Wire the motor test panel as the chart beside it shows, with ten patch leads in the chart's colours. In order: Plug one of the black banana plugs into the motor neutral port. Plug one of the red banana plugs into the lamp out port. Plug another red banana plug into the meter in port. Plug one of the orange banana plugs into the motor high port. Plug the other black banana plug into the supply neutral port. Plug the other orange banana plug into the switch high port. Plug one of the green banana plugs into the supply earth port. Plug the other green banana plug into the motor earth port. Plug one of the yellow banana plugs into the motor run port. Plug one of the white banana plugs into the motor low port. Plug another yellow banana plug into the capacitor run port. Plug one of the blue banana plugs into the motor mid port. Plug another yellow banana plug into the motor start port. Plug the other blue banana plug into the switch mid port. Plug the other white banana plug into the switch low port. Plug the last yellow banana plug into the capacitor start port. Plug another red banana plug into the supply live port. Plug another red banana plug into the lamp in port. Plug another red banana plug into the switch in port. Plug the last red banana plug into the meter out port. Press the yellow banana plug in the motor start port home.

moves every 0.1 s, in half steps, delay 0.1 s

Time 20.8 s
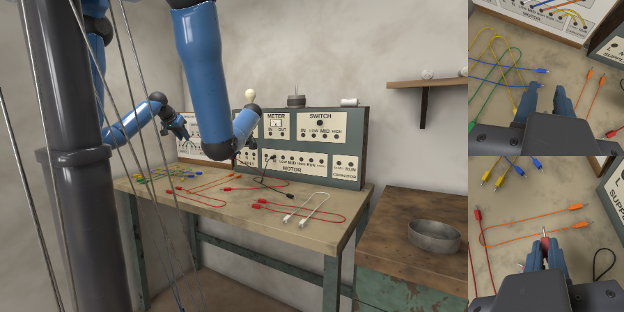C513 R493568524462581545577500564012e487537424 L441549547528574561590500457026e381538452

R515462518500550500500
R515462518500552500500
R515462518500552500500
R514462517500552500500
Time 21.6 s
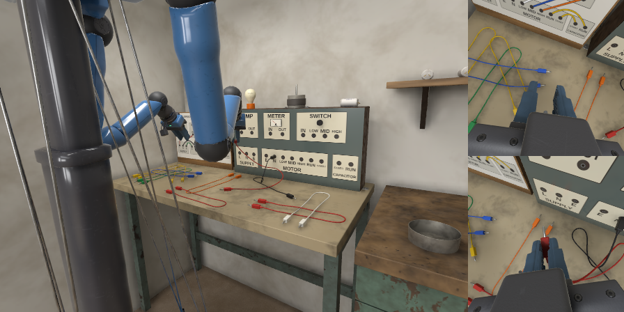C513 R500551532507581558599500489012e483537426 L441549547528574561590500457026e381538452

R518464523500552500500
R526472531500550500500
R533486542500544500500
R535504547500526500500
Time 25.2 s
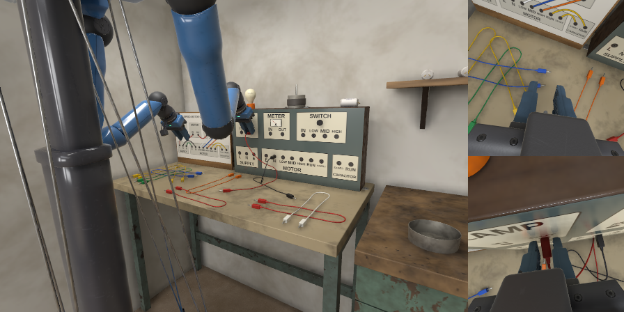C513 R517547553534582547580500441027e486526451 L441549547528574561590500457026e381538452

R494492492
R488482486
R476466471501500498500
R466456454
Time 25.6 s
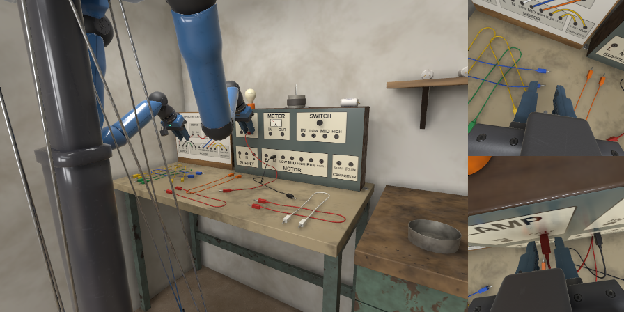C513 R516545552534581547580500441027e485526450 L441549547528574561590500457026e381538452

R457462436500490500500
R450476427500480500500
R461500437501466498500
R477522453501454498500
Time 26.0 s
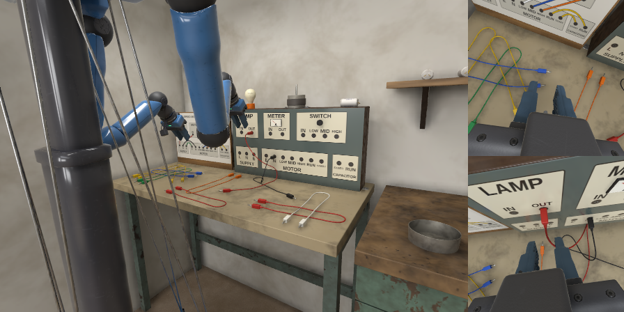C513 R506537539531581550585500447027e482531441 L440549547528574561590500457026e381538452

R487534462502450501500
R489536469502448501500
R490536472503450499500
R491536470503450499500
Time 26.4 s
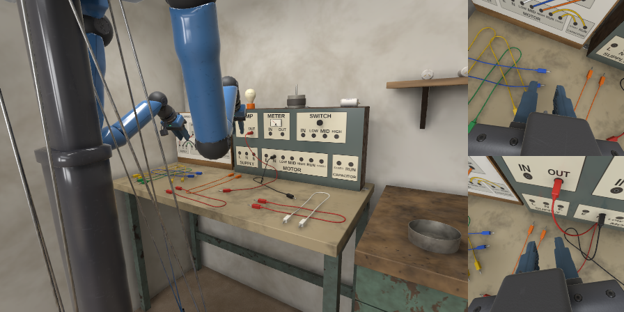C513 R502544530511580559598500482027e483536427 L441549547528574561590500457026e381538452

R489534469502450501500
R489534469504450501500
R490534472504448501500
R490536472502448501497
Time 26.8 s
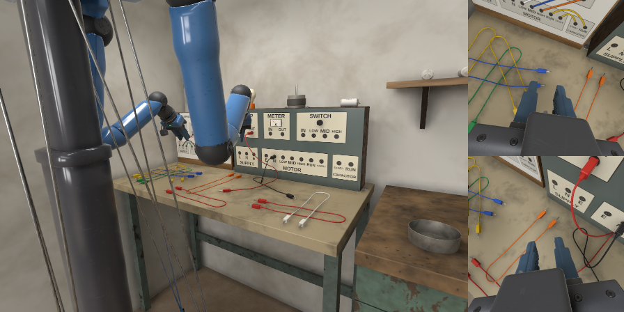C513 R500552523487579561598500520027e484538418 L440549547528574561590500457026e381538452

R490536472502450501500
R491536470502450501500
R489536469502448501500
R489534469502448501500
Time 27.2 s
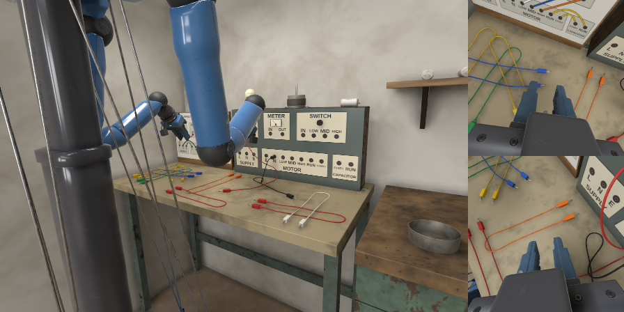C513 R498560517464577552582500557024e486538417 L441549547528574561590500457026e381538452

R491534470501450503500
R490536472501450503500
R490536472502450501500
R491534470500450500500
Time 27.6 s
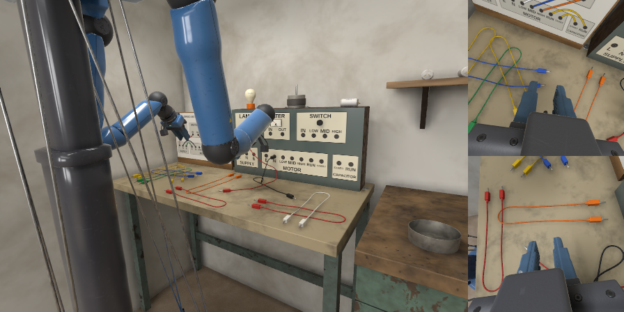C513 R495568510445576535554500584024e489538420 L441549547528574561590500457026e381538452

R489538469499448502500
R488542471499450502500
R491552474499456502500
R494558479499464502500
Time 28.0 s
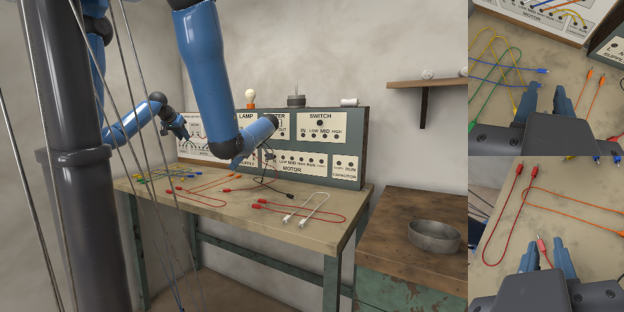C513 R493577503435575512518500598024e492536427 L441549547528574561590500457026e381538452

R497548489500480500500
R499532496
R501516498
hold
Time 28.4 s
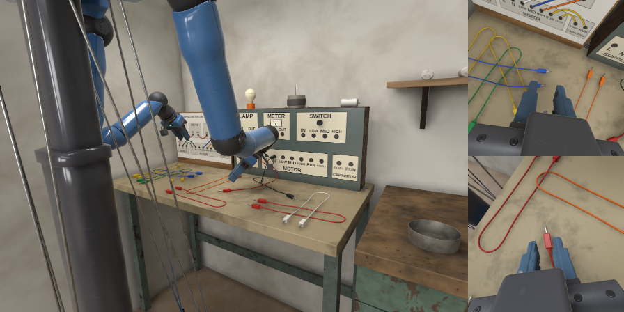C513 R492587500433574500500500600024e494534430 L441549547528574561590500457026e381538452

hold
hold
R489510501
R480522502500498500500
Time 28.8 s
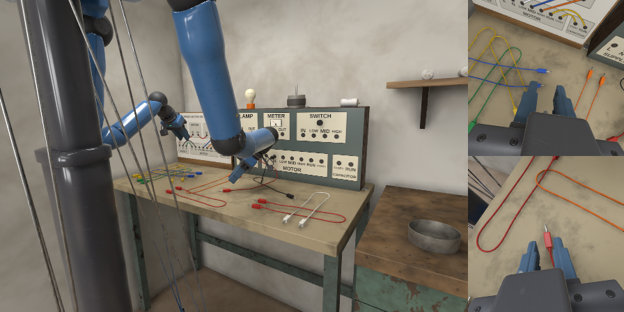C513 R492588500433574500501500600024e494534430 L441549547528574561590500457026e381538452

R477534501500496500500
R479538502
R485532500
R494522500500500500476
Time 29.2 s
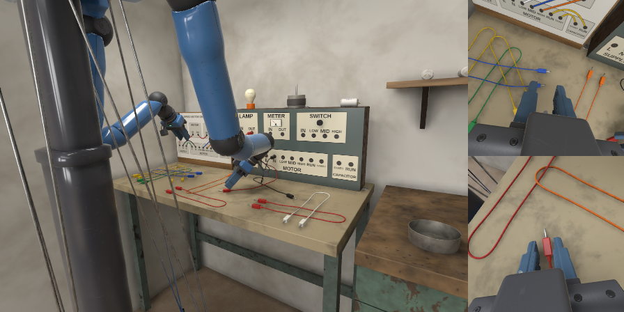C513 R488595501433574499499500600024e493534431 L440549547528574561590500457026e381538452

R498512499
R500502500
hold
R500498500
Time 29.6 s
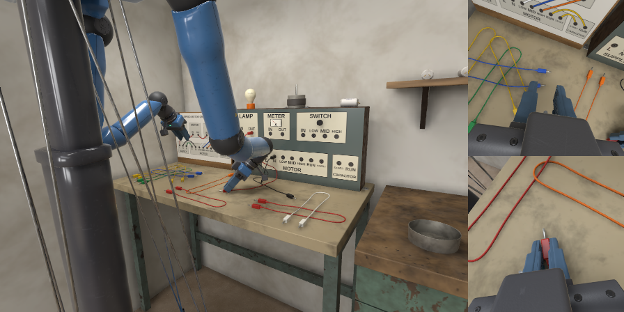C513 R487598501433574499499500600012e493534431 L441549547528574561590500457026e381538452

R500486500
R500470500
R502446501500504500500
R505426504500512500500
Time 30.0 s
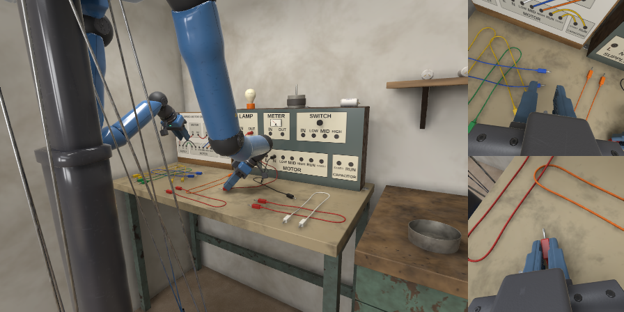C513 R487594501433574499499500600012e492535430 L441549547528574561590500457026e381538452

R516426509500528500500
R525436514500542500500
R531450516499550502500
R530462518501552503500
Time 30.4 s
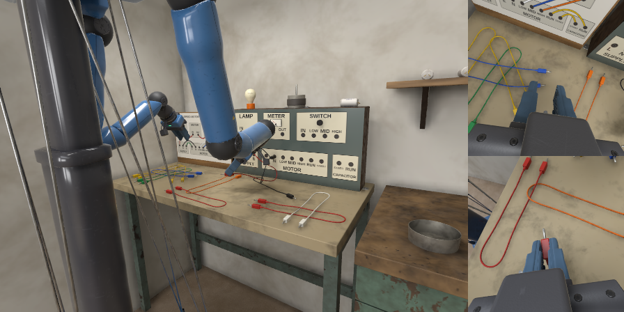C513 R491578503436575516524500597012e490537423 L440549547528574561590500457026e381538452

R530466518502552501500
R530464518500552500500
R530466518500550500500
R530466518500550500500
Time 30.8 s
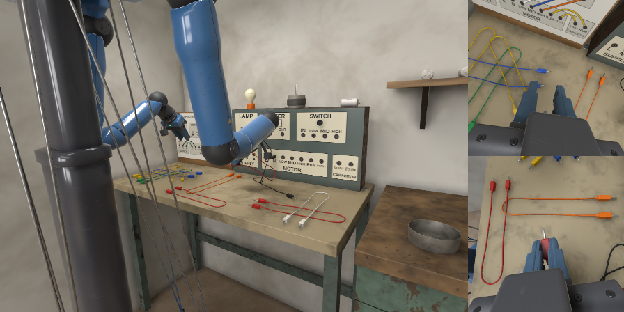C513 R497571507445574538557500582012e488538417 L441549547528574561590500457026e381538452

R530466518500552500500
R530466518500552500500
R528466517500552500500
R530464518500552500500
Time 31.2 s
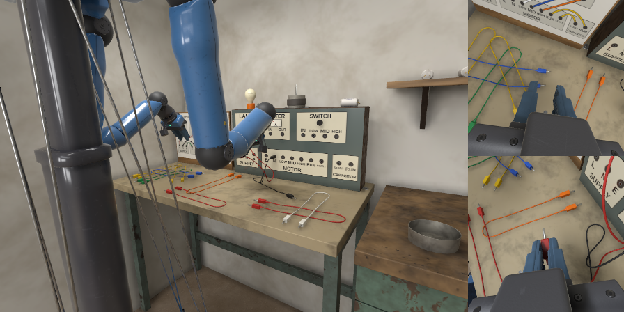C513 R504563511464574556584500554012e484539412 L441549547528574561590500457026e381538452

R530466518500550500500
R530466518500550500500
R530466518500552500500
R531464516502552501500
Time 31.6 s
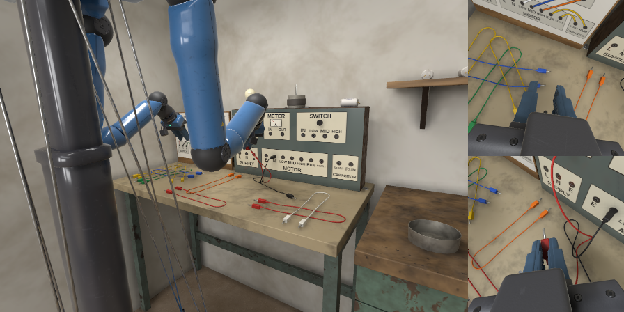C513 R511555515488575566598500517012e483539410 L441549547528574561590500457026e381538452

R531464516503552499500
R528466517500552500500
R530466518500552500500
R533470521500550500500
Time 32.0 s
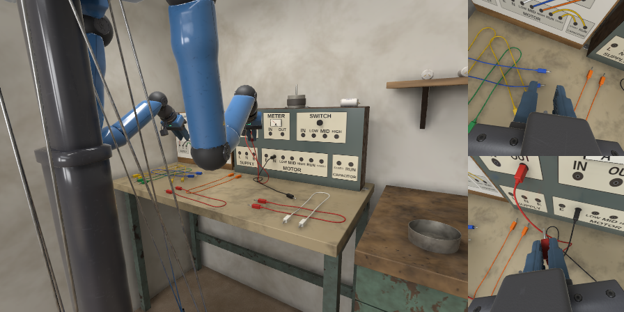C513 R517548518515574565597500477012e483539413 L441549547528574561590500457026e381538452

R540478532498548499500
R545488542498542499500
R542506545500526500500
R536520545500510500500
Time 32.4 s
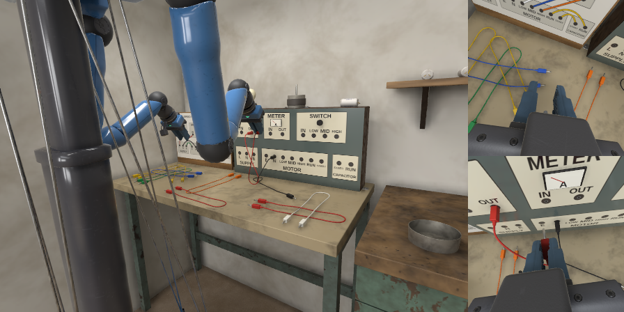C513 R526543525538574555583499444012e485537425 L440549547528574561591500457026e381538452

R527520534
R517512518
R506506506
hold
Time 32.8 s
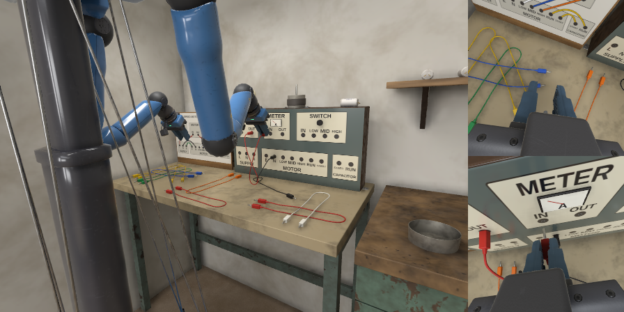C513 R532547533540575553580499440012e488535432 L441549547528574561590500457026e381538452

hold
hold
R505498506502500501500
R509498511
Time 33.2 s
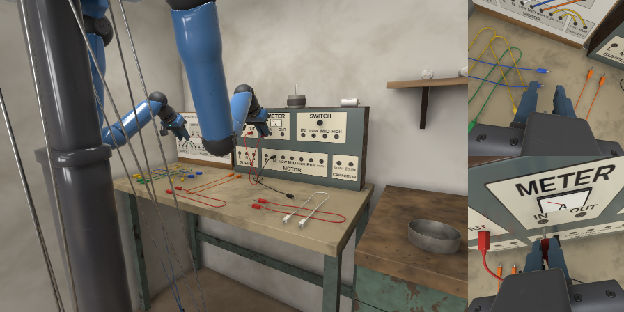C513 R532547533540574553580499440012e488535432 L440549547528574561590500457026e381538452

R510500514
R512500514
R514500517
R513500519
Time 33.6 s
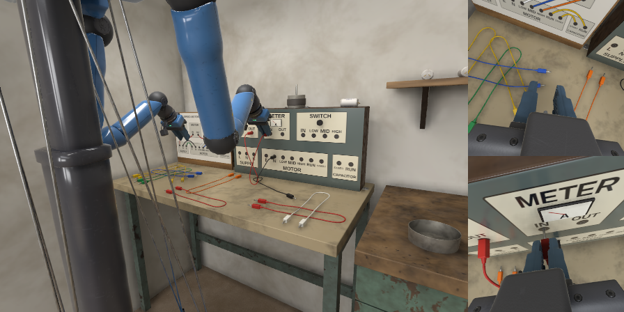C513 R535547536540574554580500440012e489534434 L441549547528574561590500457026e381538452

R513500519
R516500522
R519500525
R521500528
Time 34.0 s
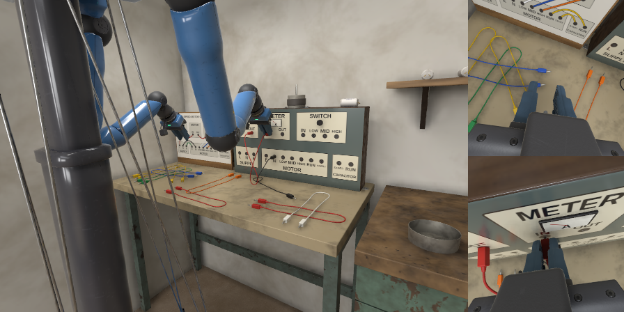C513 R536547538540575553580500440012e490532437 L440549546529574561590500457026e381538452

hold
R515500519
R507500511
R500500500
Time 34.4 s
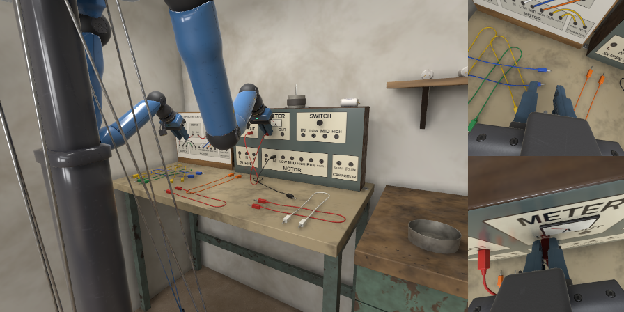C513 R537547539539576552580500440012e491532438 L440549546529574561590500457026e381538451

R498500499
hold
hold
R499498502502500501515
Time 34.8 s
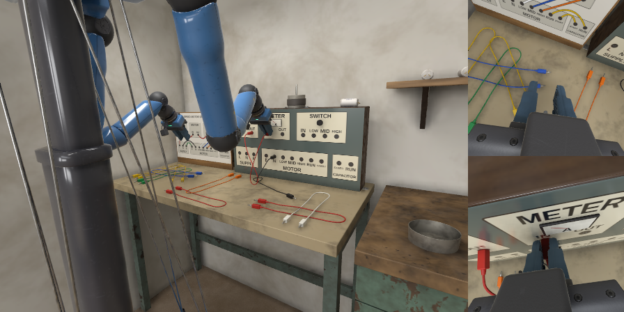C513 R537547539540574554580500440012e490533437 L441549547528574561590500457026e382538452

hold
R500498500
hold
hold
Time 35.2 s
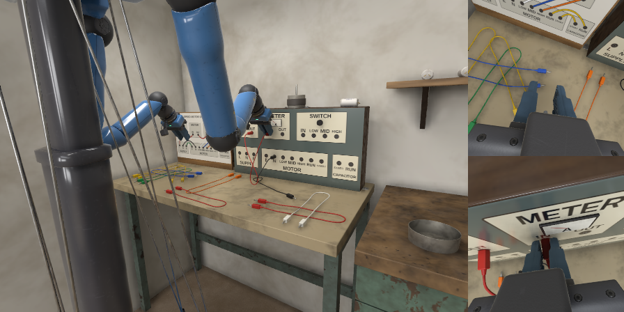C513 R537547539540574554580501440022e490533437 L441549547528574561590500457026e381538452

hold
hold
R495492494
R488482484
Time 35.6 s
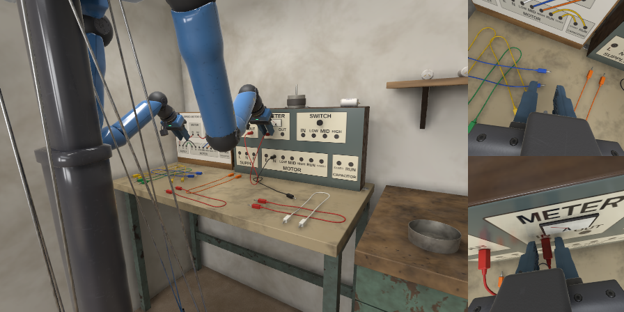C513 R537547539540574554580501440027e490533437 L440549547528574561590500457026e381538452

R476468469
R463456452
R444456438
R426466435501504498496
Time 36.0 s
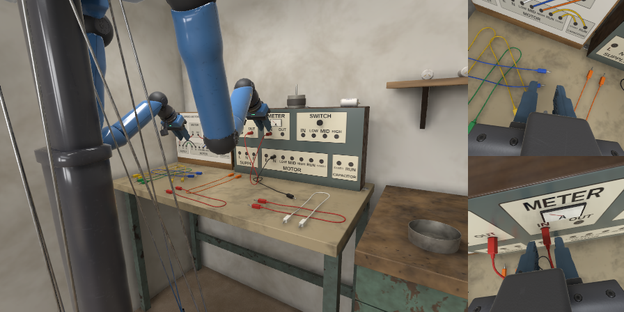C513 R532540532540574554580501440027e488534433 L441549547528574561590500457026e381538452

R406482460503508497500
R391496493503512497500
R392512522503510497500
R406532539503506497500
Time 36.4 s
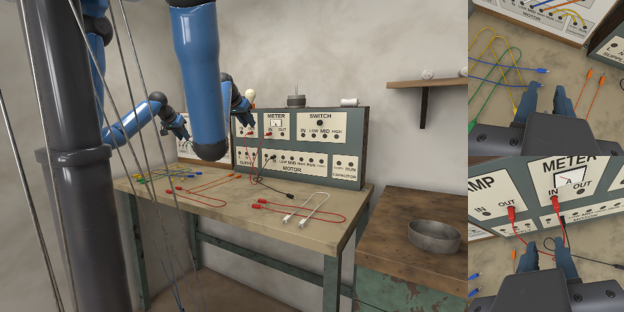C513 R512535523544572553577500436027e481537426 L441549546528574561591500457026e381538452

R437564545503504499500
R469592545499504502500
R489606541497502503500
R499610537496500505500
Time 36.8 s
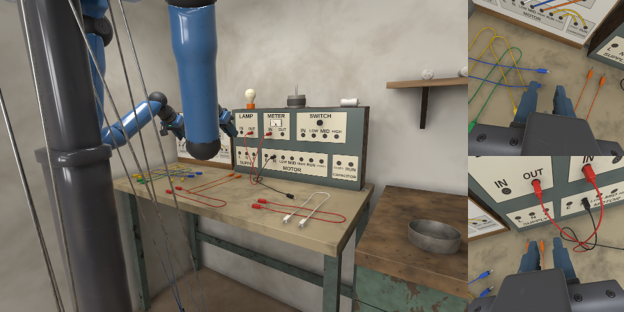C513 R497549533548571552573500432023e476536428 L440549547528574561590500457026e381538452

R501610536
R501606536499500504500
R502596528499500504500
R501586517497500503500
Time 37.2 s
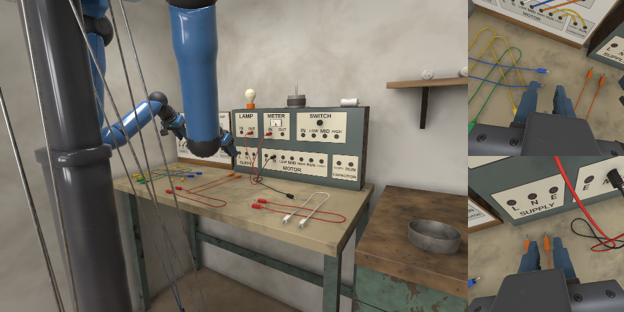C513 R497573541547573550573500432023e476535432 L441549547528574561590500457026e381538452

R502562507
R502536501
R503516499
R500504500
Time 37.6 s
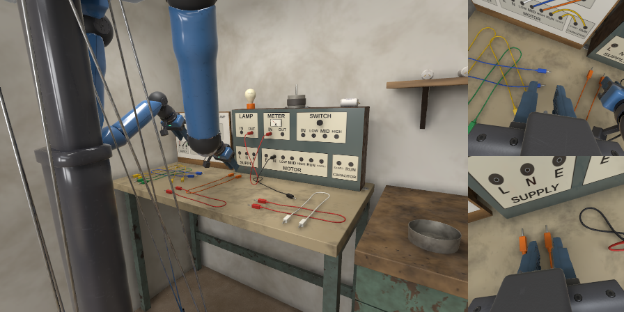C513 R497587544546574549573500431023e476534436 L441549547528574561590500457026e381538452

hold
R500500500
hold
hold
R506510506500502500500
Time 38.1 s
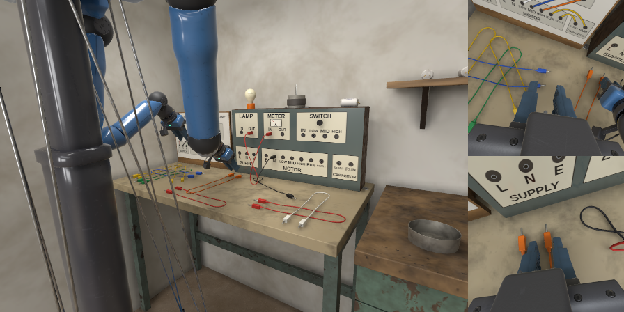C513 R497588544546574549573500432023e476534436 L441549547528574561590500457026e381538452

R513522512500504500500
R514534515500504500500
R515538513
R510532509500502500500
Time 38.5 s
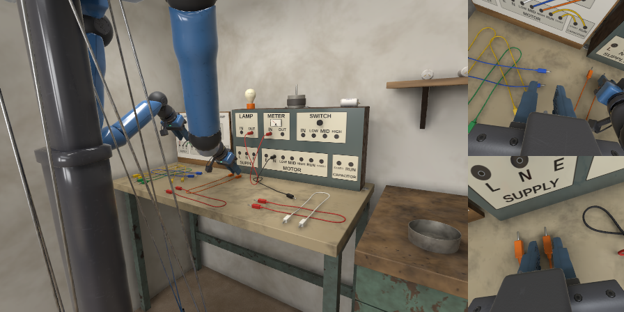C513 R499593546547574548571500430023e477532440 L441549547528574561590500457026e381538452

R505522504500502500477
R500510500
hold
hold
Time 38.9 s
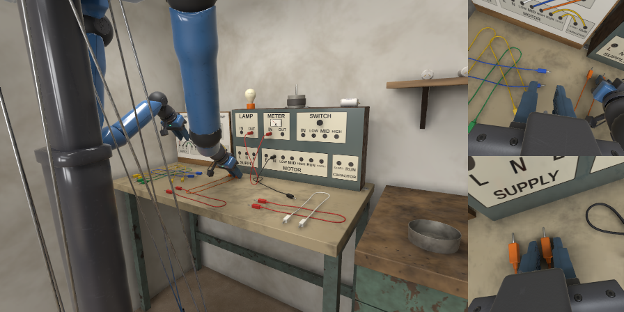C513 R500598547548574547571500429023e477530443 L441549547528574561590500457026e381538452

R500500500
hold
R500498500
R500488500
R501474498
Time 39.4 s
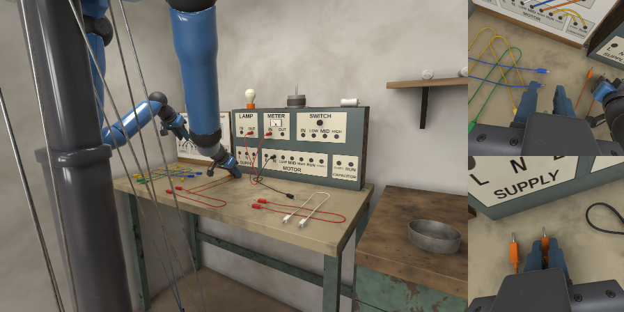C513 R500597547547574547571500429012e477530443 L441549547528574561590500457026e381538452

R499450496499498502500
R494434487497496503500
R474440456488492511500
R459456424480488517500
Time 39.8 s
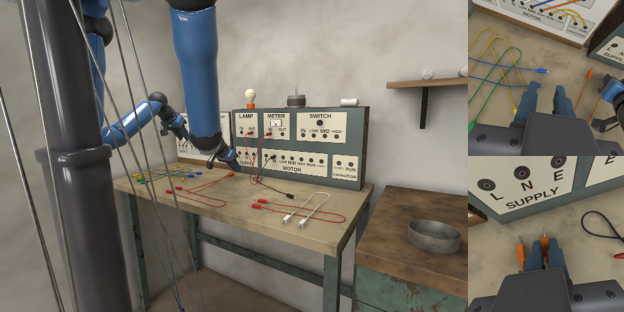C513 R500587546545575547572500430012e477532439 L441549547528574561590500457026e381538452

R475458406482484515500
R506452401486482510500
R537446409494484505500
R560440423503486499500
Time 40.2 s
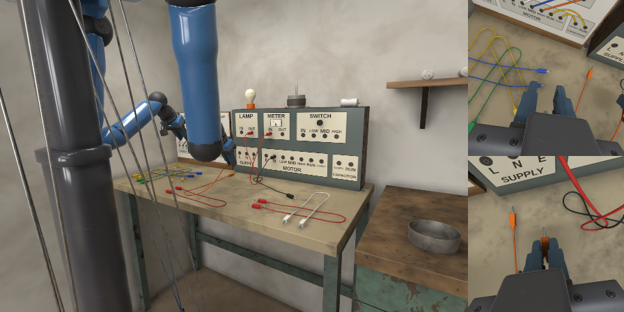C513 R495577527532585542580500440012e479538423 L440549547529574561590500457026e381538452

R574436433506488494500
R580436439509490490500
R584440441511492491500
R583448436513494492500
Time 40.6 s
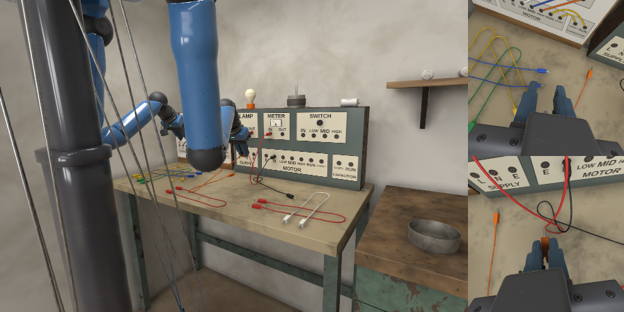C513 R510563511529582549585501448012e480540408 L441549547528574561590500457026e381538452

R583464430511498493500
R581482425509502492500
R570516424508508494500
R560548431505514497500
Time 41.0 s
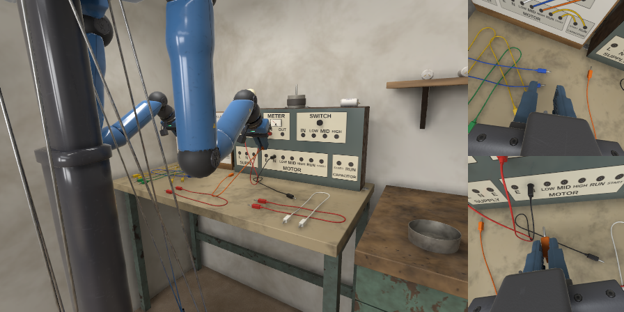C513 R529554496532576557587500450012e476540397 L441549547528574561590500457026e381538452

R561562461501516498500
R564560497501516498500
R564542535
R562524564
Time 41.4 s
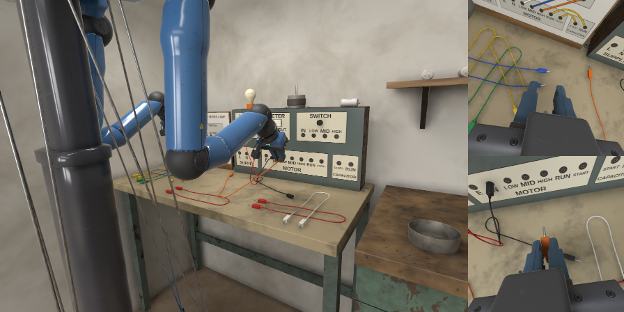C513 R542566487539574555581501442012e472539393 L440549547528574561590500457026e381538452

R558514575
R554512574
R546512565
R537512554
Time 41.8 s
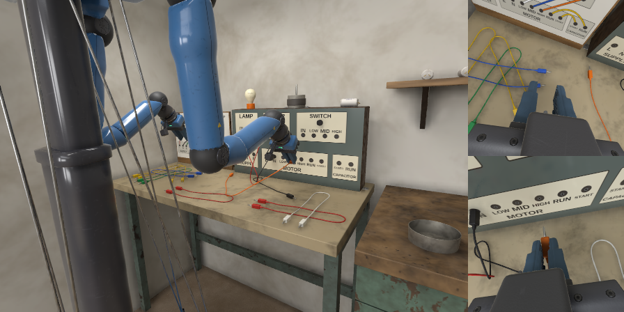C513 R556570502540574554580500441012e483540408 L441549547528574561590500457026e381538452

R524510537
R512506521
R506502508
hold
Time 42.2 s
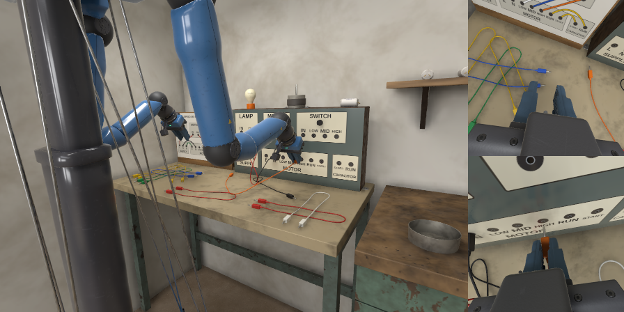C513 R562573511540574554580500441012e490538416 L441549547528574561590500457026e381538452

hold
hold
R500500500
R503500503498502499500
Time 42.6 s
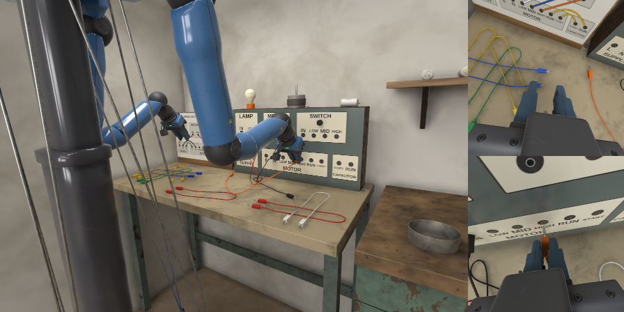C513 R562573511540574554580500441012e490538417 L441549547528574561590500457026e381538452

R508500509
R512500514
R513500519
R515498519
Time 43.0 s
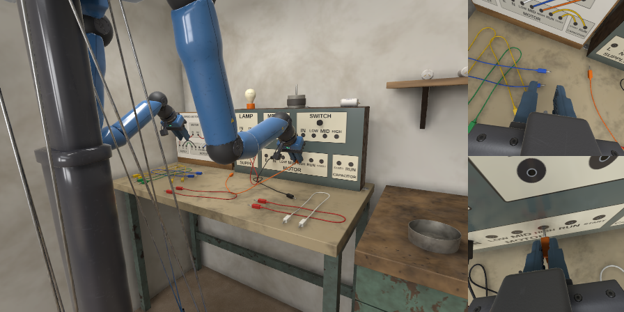C513 R564573513540574553580500440012e491538419 L440549547528574561590500457026e381538452

R515500519
R517500520
R518500523
R521500526
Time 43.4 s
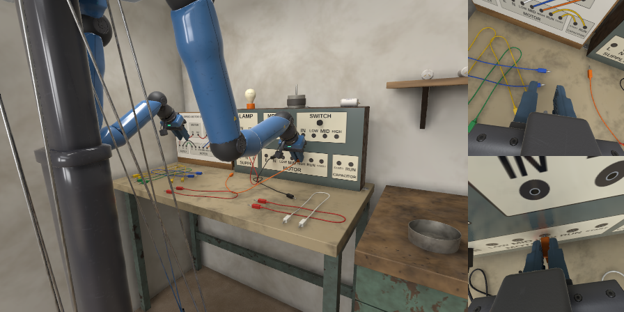C513 R566573516540575553580500440012e494536422 L440549546529574561590500457026e381538452

R518500523503500499500
R515500518
R508500507
R501500498
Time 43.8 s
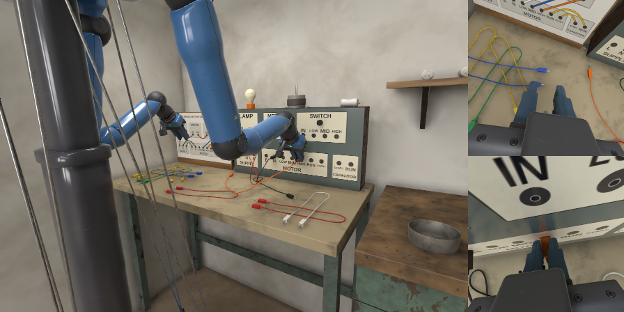C513 R566573516539576552580500440012e495536423 L440549546529574561590500457026e381538452

R499500497
hold
hold
hold
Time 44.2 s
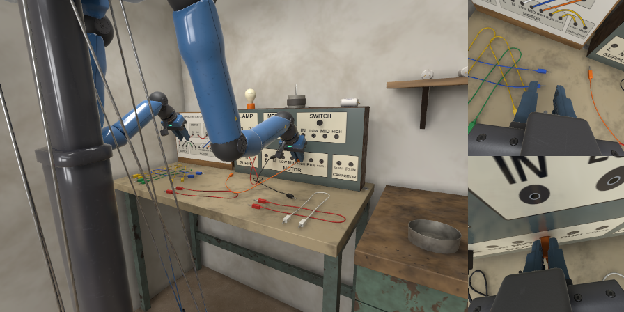C513 R566573516540575553580500440012e494537422 L441549547528574561591500457026e382538452

R498498499500500500515 L504506489500498500500
R497498497 L508512475500496500500
R494490492 L515520454503494499500
R486480483 L519528435503490499500
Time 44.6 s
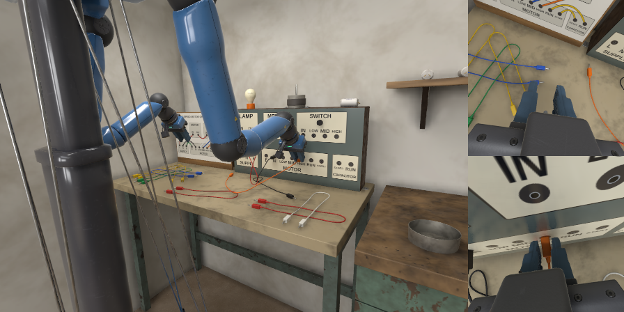C513 R566573516540575553580500440026e494537422 L442551543527574561591500460026e379537450

R477466467 L522534425503490499500
R467456452500502500500 L522532429503490499500
R463458432500508500500 L516524449503492499500
R464468415500518500500 L510516468501496498500
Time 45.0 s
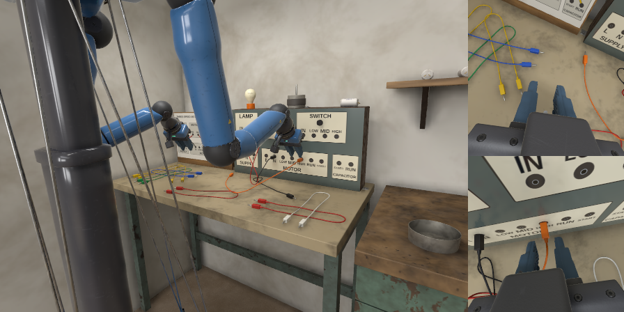C513 R560565507541575553579500439027e489538416 L447558528523572565594501467026e366535451

R484484411500534500500 L505506485
R506498416500546500500
R520506423500550500500 L500500500
R526510426500552500500
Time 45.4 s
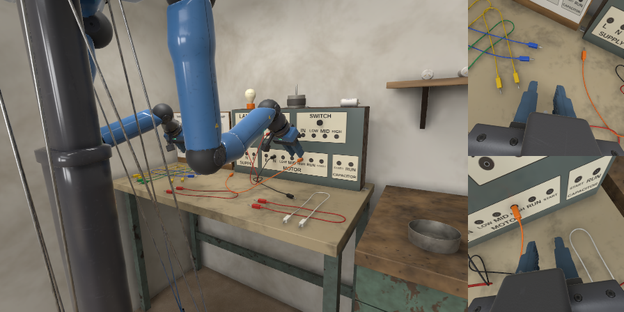C513 R558562488553575540560500420027e480540405 L447560525522572566595500468026e363534454

R527510429501552498500
R525508428498552499500
R525508428498552499500
R524510430500552500500
